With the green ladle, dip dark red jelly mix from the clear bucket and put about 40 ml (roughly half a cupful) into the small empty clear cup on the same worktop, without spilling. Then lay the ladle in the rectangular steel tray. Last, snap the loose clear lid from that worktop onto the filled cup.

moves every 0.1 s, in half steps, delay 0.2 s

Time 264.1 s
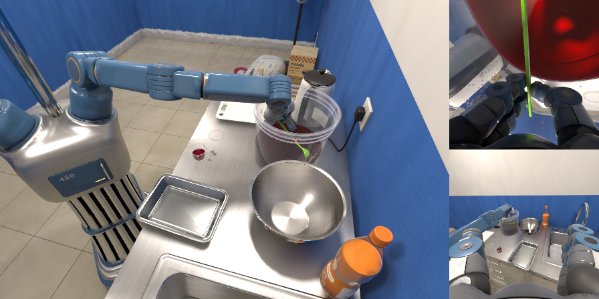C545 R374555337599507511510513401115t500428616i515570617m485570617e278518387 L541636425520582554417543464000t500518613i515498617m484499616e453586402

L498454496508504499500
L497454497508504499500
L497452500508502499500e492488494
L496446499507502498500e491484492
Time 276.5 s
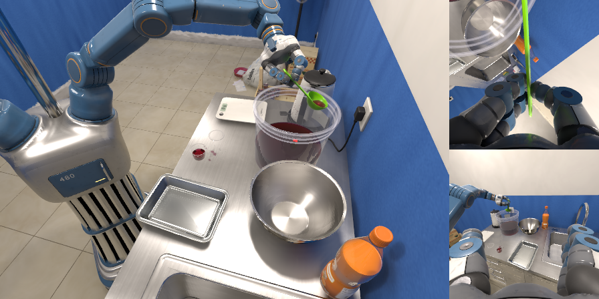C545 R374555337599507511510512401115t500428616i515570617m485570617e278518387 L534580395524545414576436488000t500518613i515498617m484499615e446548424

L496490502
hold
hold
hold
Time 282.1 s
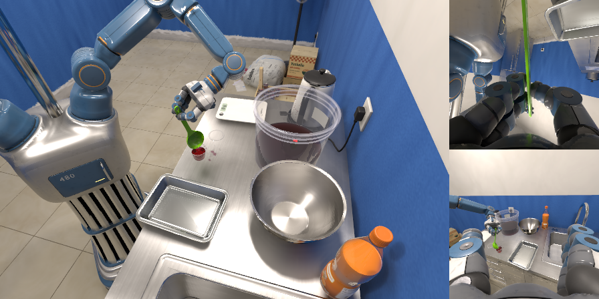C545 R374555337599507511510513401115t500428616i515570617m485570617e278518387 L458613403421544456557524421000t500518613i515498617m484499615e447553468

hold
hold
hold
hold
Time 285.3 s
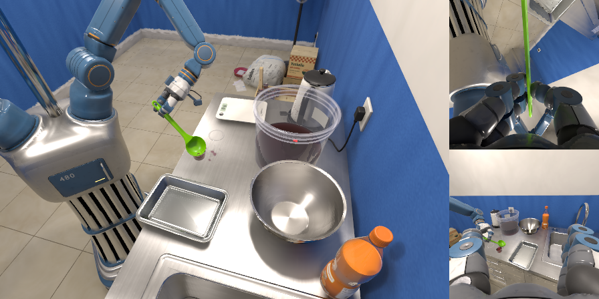C545 R374555337599507511510512401115t500428616i515570617m485570617e278518387 L442617410437556446534458416000t500518613i515498617m484499615e429536474

L503536467487518472500
L506538467487520472500
L511538468487518472500
L512538469486518473500
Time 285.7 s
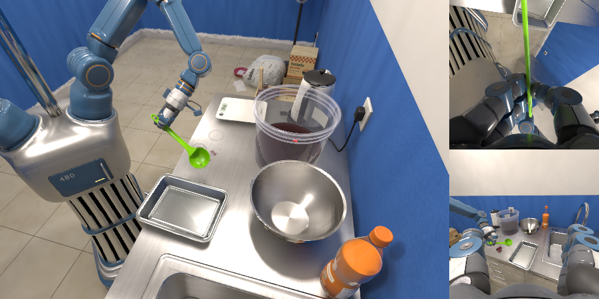C545 R374555337599507511510512401115t500428616i515570617m485570617e278518387 L442626402443564449509443418000t500518613i515498617m484499615e436543475

L515540468487518472500
L519542467487518472500
L522542463487518472500
L524546463488518473500
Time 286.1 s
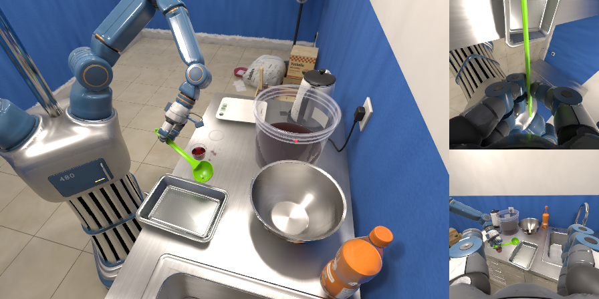C545 R374555337599507511510512401115t500428616i515570617m485570617e278518387 L446635395450571450485436425000t500518613i515498617m484499615e442550474

L521562471489514478500
L515576481493510487500
L508570493496504492500
L501554498
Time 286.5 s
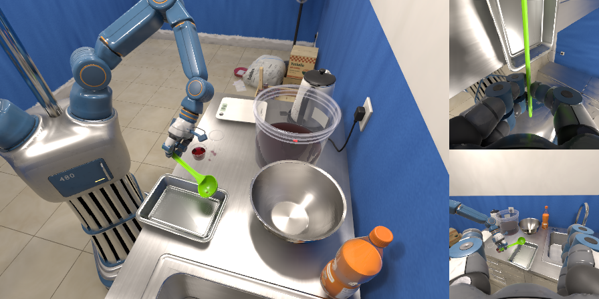C545 R374555337599507511510513401115t500428616i515570617m485570617e278518387 L450648388456574450465434433000t500518613i515498617m484499615e451561471

L499536502
L499522502
L500510500
hold
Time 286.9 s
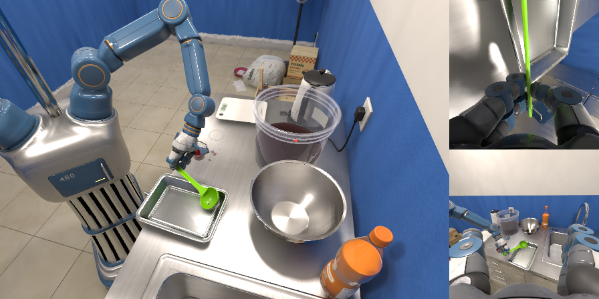C545 R374555337599507511510512401115t500428616i515570617m485570617e278518387 L451658387457575450463434434000t500518613i515498617m484499615e454567470

hold
hold
Lt500504499i500494504m500492505
Lt500512499i500492504m500490505
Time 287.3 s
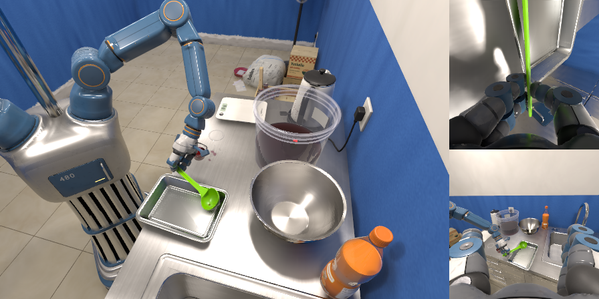C545 R374555337599507511510512401115t500428616i515570617m485570617e278518387 L451659387457575449463435434000t500518613i515498616m484499615e454568470

Lt500510497i500492504m500487506
Lt500513499i500495502m500493503
Lt500518502i500501500m500499500
Lt500516504m500502499
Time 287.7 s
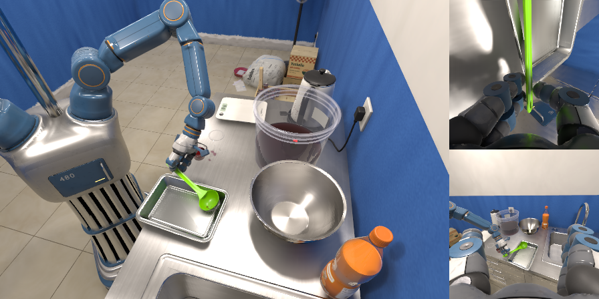C545 R374555337599507511510512401115t500428616i515570617m485570617e278518387 L451659387457575449463435434011t500526612i515492620m484491620e454567470

Li500503499m500504499
Lt500506502
hold
hold
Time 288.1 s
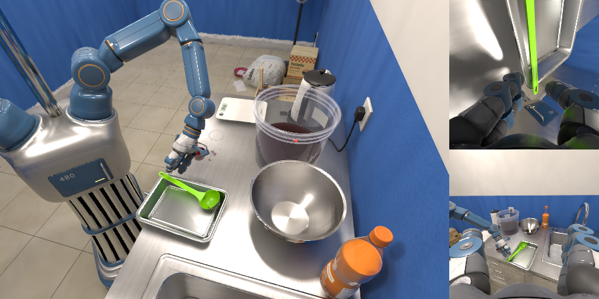C545 R374555337599507511510512401115t500428616i515570617m485570617e278518387 L451659387457575449463435434028t500543615i515492620m484491620e454567470

L503486505
L508468512
L513446516
L515432517
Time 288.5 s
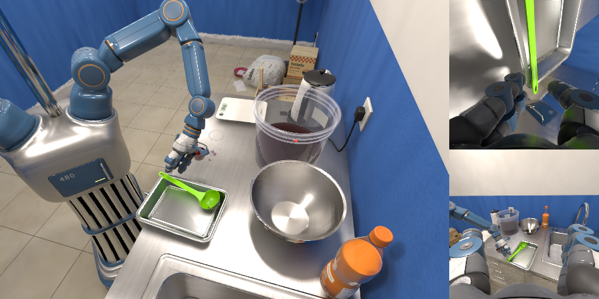C545 R374555337599507511510512401115t500428616i515570617m485570617e278518387 L451658388457575450463435434028t500545615i515493619m484495618e453567470

L513426516
L510432513
L507450508
L505468504
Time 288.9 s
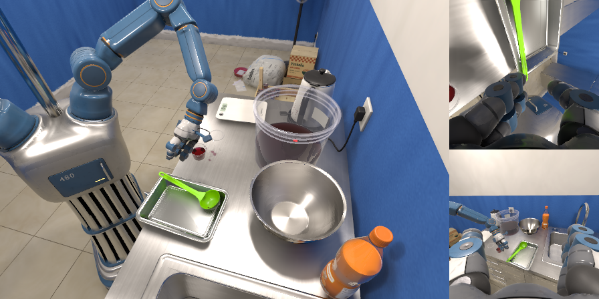C545 R374555337599507511510512401115t500428616i515570617m485570617e278518387 L454644391458575449463435434028t500545615i515493619m484495618e448557473

L502484501
hold
hold
hold
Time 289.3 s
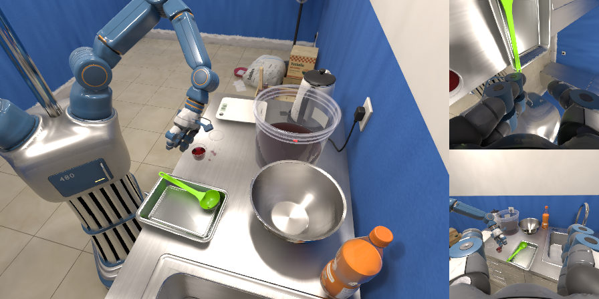C545 R374555337599507511510512401115t500428616i515570617m485570617e278518387 L455637392457575449463435434028t500545615i515493619m484495618e444552474

Lt500502501i500497501m500495502
Lt500508503i500481506m500480507
Lt500518503i500458505m500456506
Lt500522500i500446501m500446501
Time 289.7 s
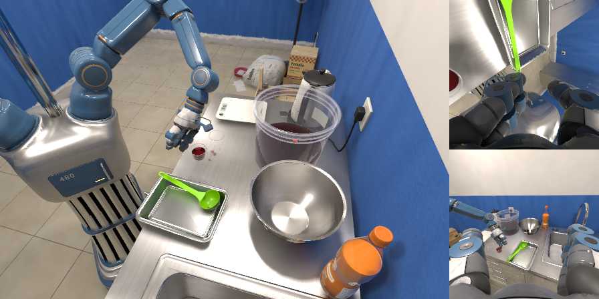C545 R374555337599507511510512401115t500428616i515570617m485570617e278518387 L455637392457575449463435434030t500546616i515493619m484494619e444552474

Lt500519498i500452496m500452496
Lm500466493
Lm500480494
Lt500502499i500489495m500489496
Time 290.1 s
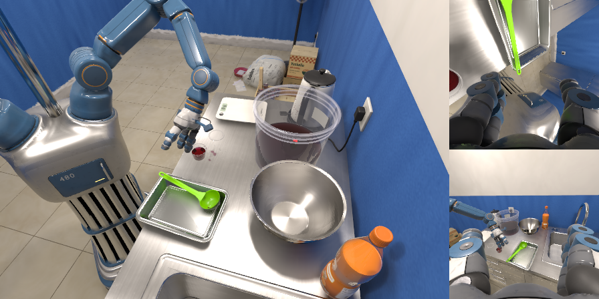C545 R374555337599507511510512401115t500428616i515570617m485570617e278518387 L455637392457575449463435434092t500566618i515450625m484452625e444552474

Li500491496m500491496
L503500505501502498500t500496500i500500497m500497496
L509500515502508494500t500489500i500507497m500504496
L516500528504516488500t500488500i500508498m500506497
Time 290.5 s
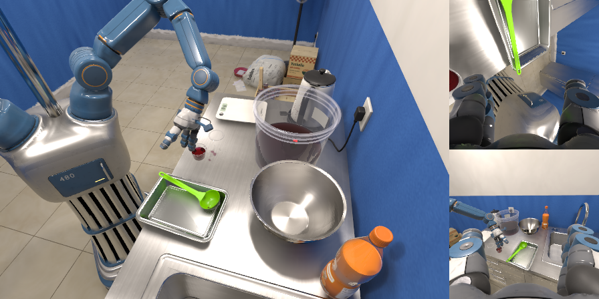C545 R374555337599507511510512401115t500428616i515570617m485570617e278518387 L455637392457575449463435434113t500571616i515434620m484437621e444552474

L522500540505522484500t500490499i500506498m500505497
L526502547508526481500t500490499i500509498m500507498
L528502551509528479500t500489499i500510499m500510499
L530502552509530479500t500488498i500511499m500511499
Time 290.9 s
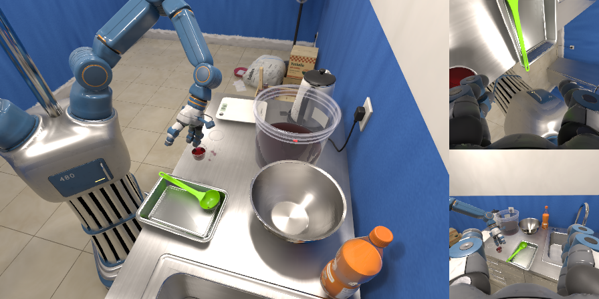C545 R374555337599507511510512401115t500428616i515570617m485570617e278518387 L458637398459580456451440437095t500560616i515442618m484442618e443551474

L530502552508530478500t500497500i500502500m500502500
L530502552508530478500t500489500i500509500m500509500
L530500552510530478500t500497499i500505499m500505499
L530500549510528478500t500492499i500506500m500506500
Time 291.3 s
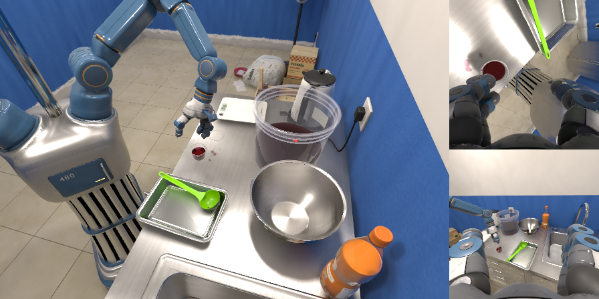C545 R374555337599507511510512401115t500428616i515570617m485570617e278518387 L465637411465589471427455449074t500549615i515451617m484451617e440547475

L528502551508528478500t500501499i500501499m500501499
L528502551508530478500t500497499i500503499m500503499
L528502551509530479500t500492498i500507498m500507498
L530500552510530478500t500502499i500499499m500499499e483480496
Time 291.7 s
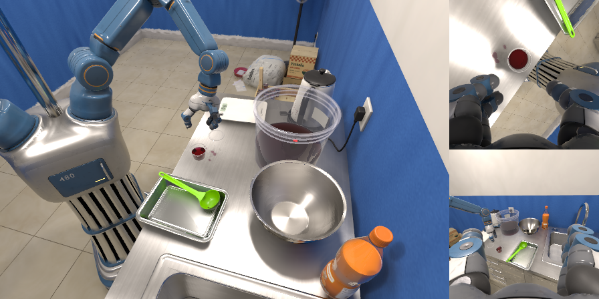C545 R374555337599507511510513401115t500428616i515570617m485570617e278518387 L472638422476596484411472464063t500543615i515457616m484457617e437544475

L530502552509528476500t500504500e480478497
L528506551508528478500
L527514553509530479500
L525536546508526481500
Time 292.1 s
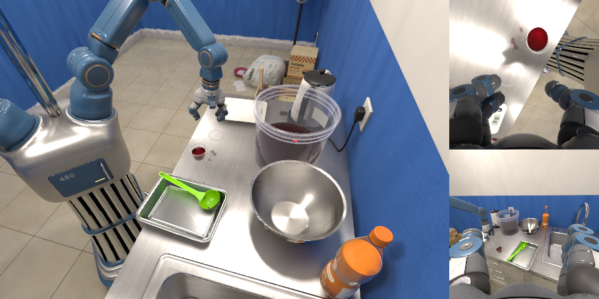C545 R374555337599507511510513401115t500428616i515570617m485570617e278518387 L478638433490599494402489484062t500543614i515458615m485458615e433540475

L517562529506516487500
L509568515502508494500
L503550505
L500528500
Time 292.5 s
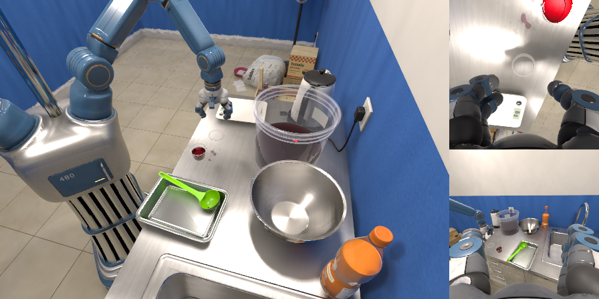C545 R374555337599507511510512401115t500428616i515570617m485570617e278518387 L482648441501600500400501500065t500545614i515457615m485457615e436545478

L498510499
hold
hold
L500500503
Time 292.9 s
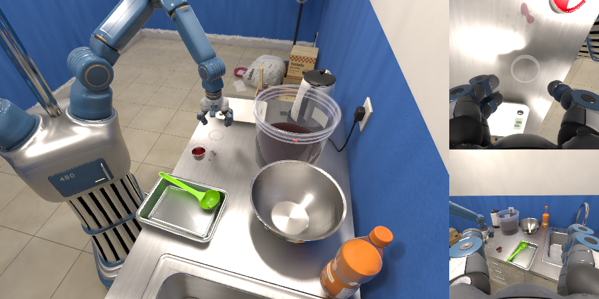C545 R374555337599507511510512401115t500428616i515570617m485570617e278518387 L483654442501600500400501501065t500545614i515457615m485457615e438547479

hold
hold
L498516499
L498532499
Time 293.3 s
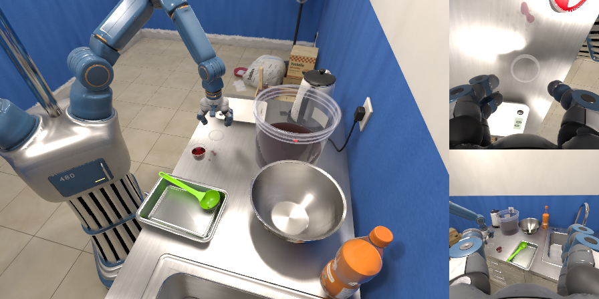C545 R374555337599507511510512401115t500428616i515570617m485570617e278518387 L483654442501600500400501500065t500545614i515457615m485457615e438547479

L499548502e521538512
L499554502e522546518
L499546502e518546519
L500534500e512538520
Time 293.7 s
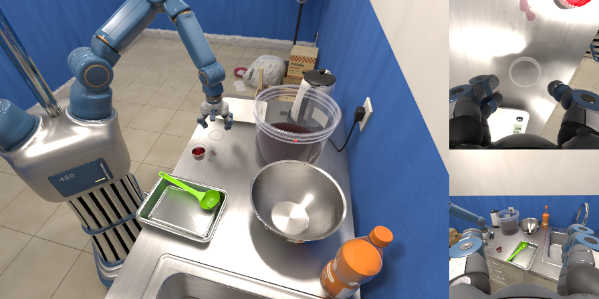C545 R374555337599507511510513401115t500428616i515570617m485570617e278518387 L482662442501600500400501500065t500545614i515457615m485457615e442555481

L498524499e507528516
L498518499e506516505
L499510502
hold
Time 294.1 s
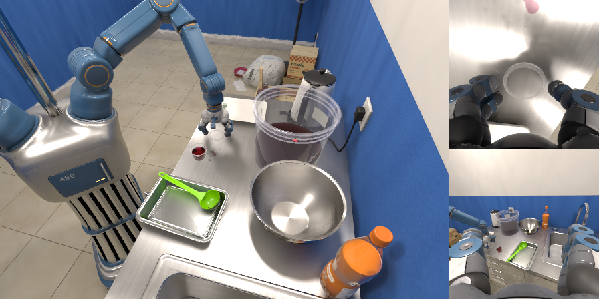C545 R374555337599507511510512401115t500428616i515570617m485570617e278518387 L482668442501600500400501500065t500545614i515457615m485457615e444561484

hold
hold
L502508501t500495497i500505497m500505497
L502512501
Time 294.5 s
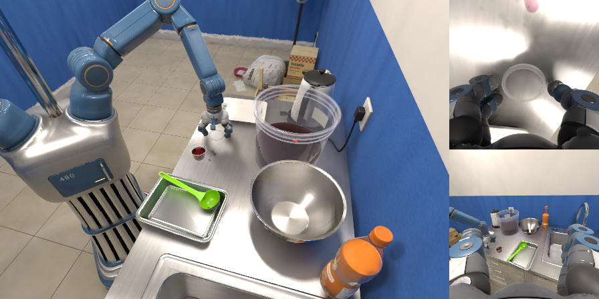C545 R374555337599507511510512401115t500428616i515570617m485570617e278518387 L482669442501600500400501500065t500544614i515457615m485457615e444562484

L502512501t500495497i500505497m500505497
L504512501t500494497i500505497m500505497
L506512502t500493497i500505497m500505497
L506512502t500492498i500505498m500505498
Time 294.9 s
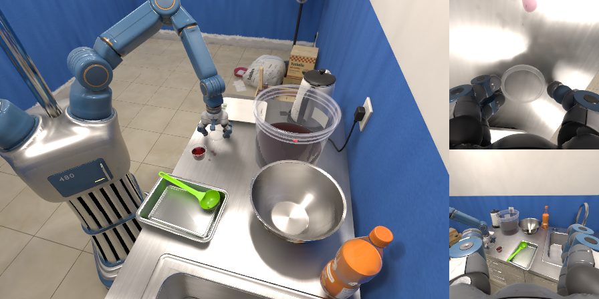C545 R374555337599507511510512401115t500428616i515570617m485570617e278518387 L482670442500600500400500501058t500543610i515462612m485461612e445563484

Lt500497500i501500500m500505499
L506510502t500496500i500501500m500501500
Lt500494500i500502500m500502500
Lt500493499i500503499m500502499
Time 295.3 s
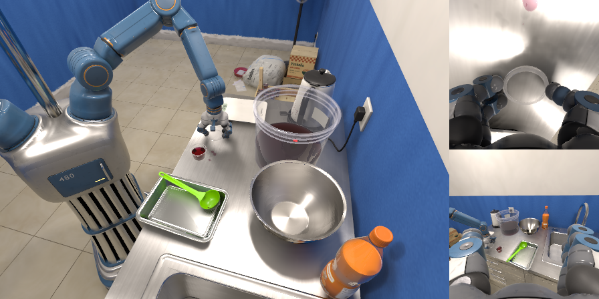C545 R374555337599507511510512401115t500428616i515570617m485570617e278518387 L482670442500600500400500501053t500540608i515464611m484465610e445563484

hold
hold
Lm500503499
L503510503
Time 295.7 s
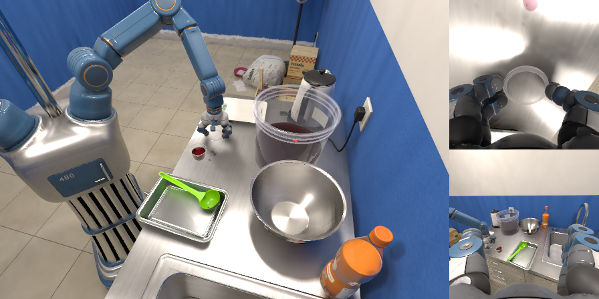C545 R374555337599507511510512401115t500428616i515570617m485570617e278518387 L482670442500600500400500501052t500539608i515464610m484465610e445563484

hold
hold
L506502502
L504494501
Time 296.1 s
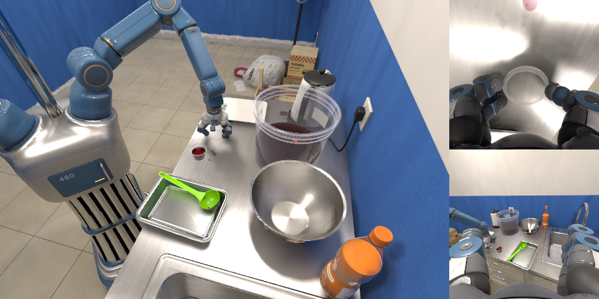C545 R374555337599507511510512401115t500428616i515570617m485570617e278518387 L482670442500600500400500501052t500539608i515464610m484465610e445563484

L503488503
L502480501i500503499
L500468500
L498458499
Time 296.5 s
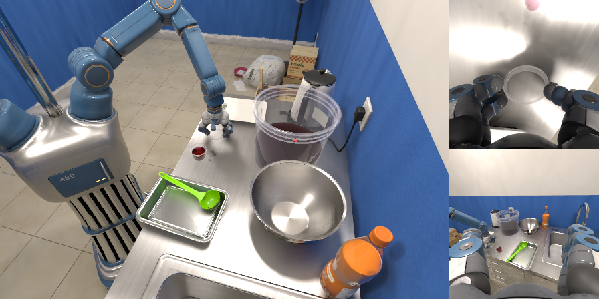C545 R374555337599507511510512401115t500428616i515570617m485570617e278518387 L483669442501600500400501500050t500537608i515464610m484465610e444561484

L495448493
L489442481
L478456460
L466476437
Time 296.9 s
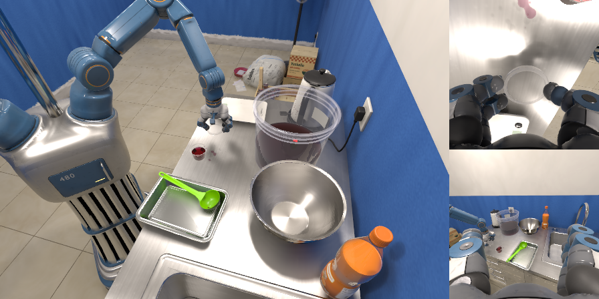C545 R374555337599507511510512401115t500428616i515570617m485570617e278518387 L482659441502600500400502500050t500537608i515464610m484465610e439553483

L460488425500500503500
L460492422
L460492422500500503500
L461494427
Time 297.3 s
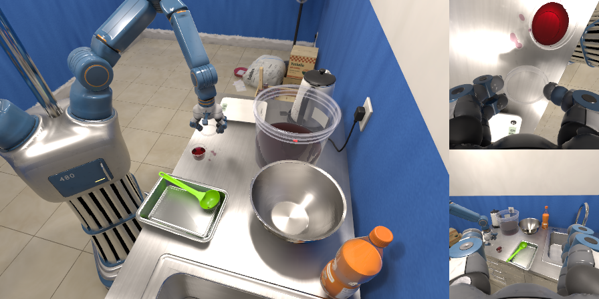C545 R374555337599507511510512401115t500428616i515570617m485570617e278518387 L475654427501600500400501500050t500537608i515464610m484465610e442550475

L471506446499500502500
L483516466
L493514484
L497510497499502502500
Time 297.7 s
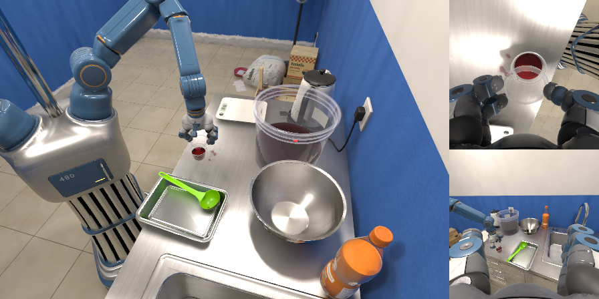C545 R374555337599507511510513401115t500428616i515570617m485570617e278518387 L468653414500600500400500500050t500537608i515464610m484465610e445551470

hold
L500502500
hold
L500500500
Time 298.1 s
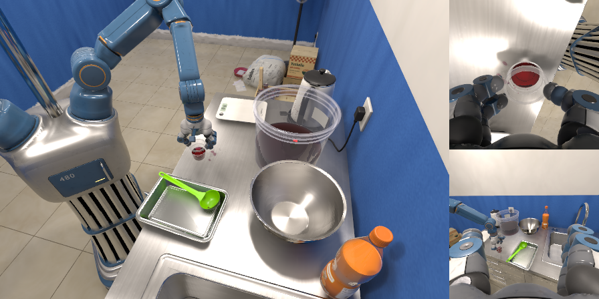C545 R374555337599507511510512401115t500428616i515570617m485570617e278518387 L467656412499600500400499501050t500537608i515464610m484465610e447553469

hold
hold
L500508497
L499514494
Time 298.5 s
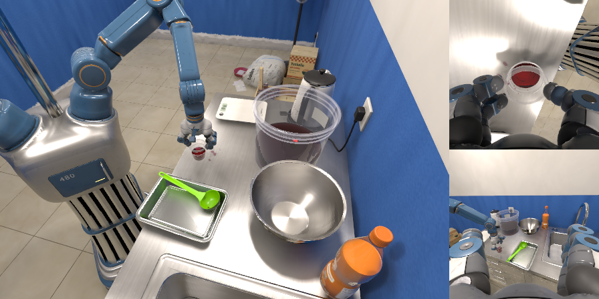C545 R374555337599507511510512401115t500428616i515570617m485570617e278518387 L467656412499600500400499501050t500537608i515464610m484465610e447553469

L500514497
L500512500
L500510500
L500510500
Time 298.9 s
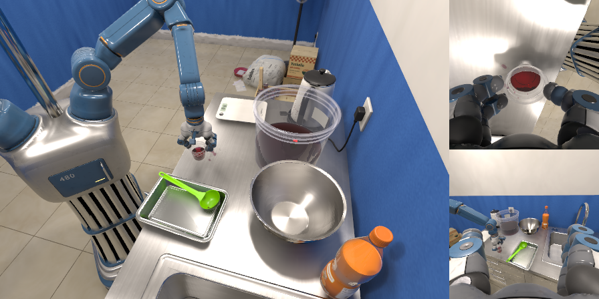C545 R374555337599507511510513401115t500428616i515570617m485570617e278518387 L467659412499600500400499501050t500537608i515464610m484465610e449556469

L500510500
L500510500
L500514500e505504491
L502518501e506506492
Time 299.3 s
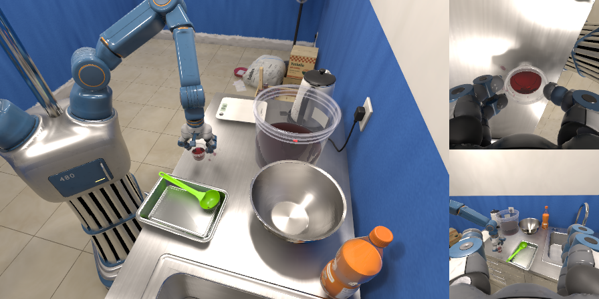C545 R374555337599507511510512401115t500428616i515570617m485570617e278518387 L467660411499600500400499501050t500537608i516464610m484465610e449557468

L502520501
L502524501
L503524503501498498500
L503522503
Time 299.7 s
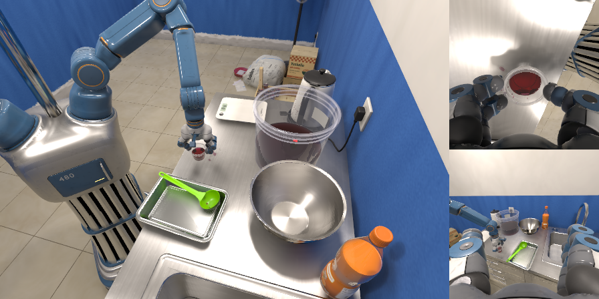C545 R374555337599507511510512401115t500428616i515570617m485570617e278518387 L467661411498600500400498501049t500536607i516465610m483465610e450557468

hold
hold
hold
hold
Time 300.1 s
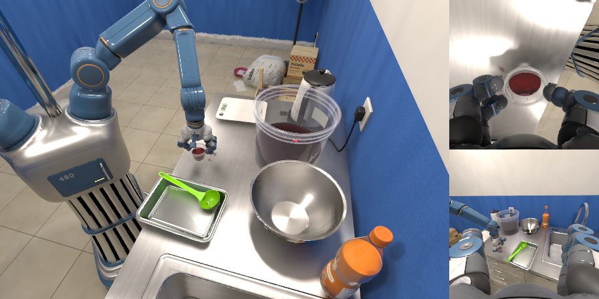C545 R374555337599507511510512401115t500428616i515570617m485570617e278518387 L467661411498600500400498501049t500536606i516465610m483465610e450557467

hold
hold
hold
hold
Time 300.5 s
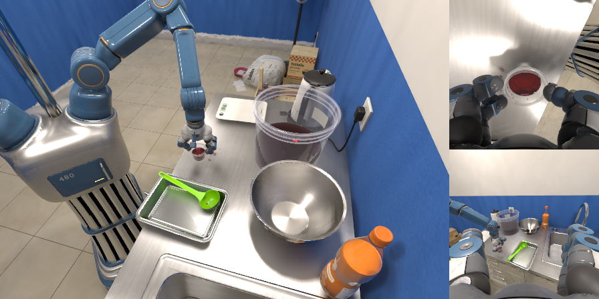C545 R374555337599507511510512401115t500428616i515570617m485570617e278518387 L467661411498600500400498501049t500536606i516465610m483465610e450557467

hold
hold
hold
hold
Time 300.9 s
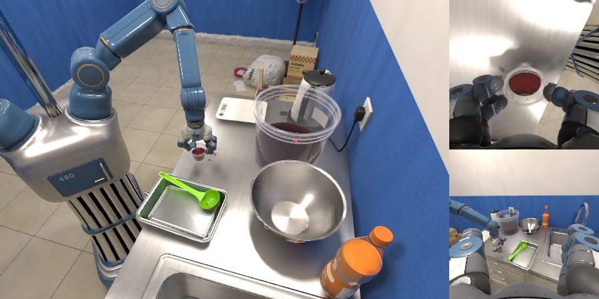C545 R374555337599507511510512401115t500428616i515570617m485570617e278518387 L467661411498600500400498501049t500536606i516465610m483465610e450557467

hold
hold
hold
hold
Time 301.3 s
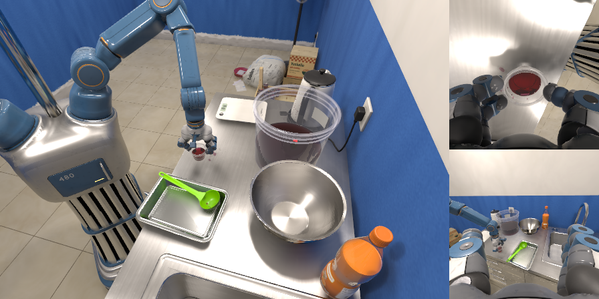C545 R374555337599507511510512401115t500428616i515570617m485570617e278518387 L467661411498600500400498501049t500536606i516465610m483465610e450557467

hold
L502512504
L502502504
L500496503
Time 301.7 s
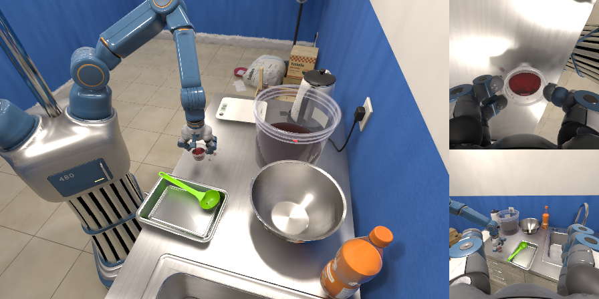C545 R374555337599507511510512401115t500428616i515570617m485570617e278518387 L467661411498600500400498501049t500536606i516465610m483465610e450557467

L500490503
L502486501
L500488500t500495498m501503499
hold
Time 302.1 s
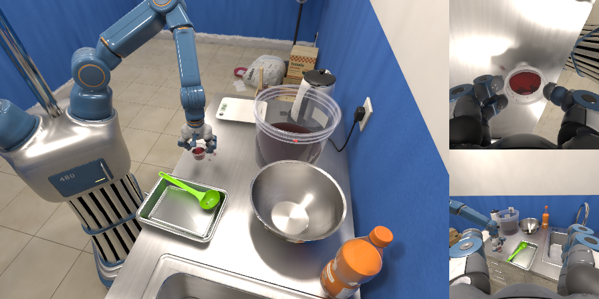C545 R374555337599507511510512401115t500428616i515570617m485570617e278518387 L467660412498600500400498500049t500537608i516465610m484465610e449556468

L500498500
hold
hold
hold
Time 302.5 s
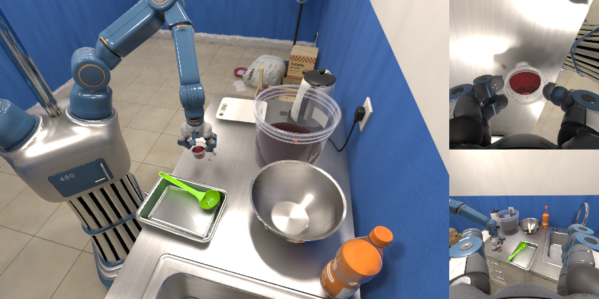C545 R374555337599507511510512401115t500428616i515570617m485570617e278518387 L467659411499600500400499501048t500536608i516465610m484465610e448555468

hold
hold
hold
hold
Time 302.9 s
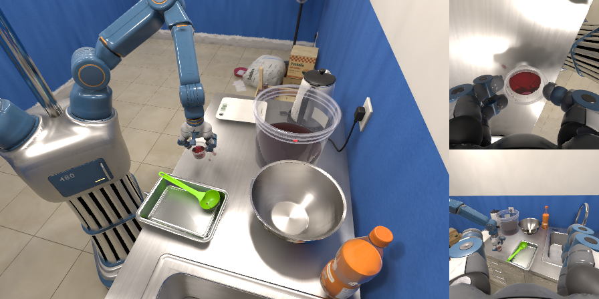C545 R374555337599507511510512401115t500428616i515570617m485570617e278518387 L467658411499600500400499501048t500536608i516465610m484465610e448555468

hold
hold
hold
hold
